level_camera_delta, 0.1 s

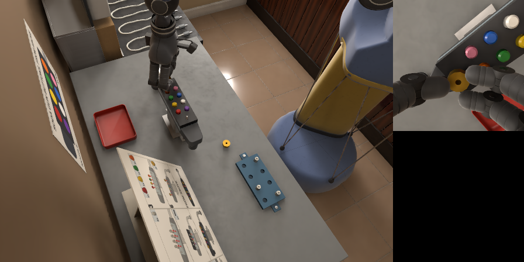R -57 608 532, 0 100 0, -28 0 -96, 12, tips 0 -21 158, 15 16 160, -15 11 161. Base. Camera 769, 5 86 50, 100 -6 0

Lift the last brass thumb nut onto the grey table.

R502500500500448500488t500508496i500493497m500494496 B500500500
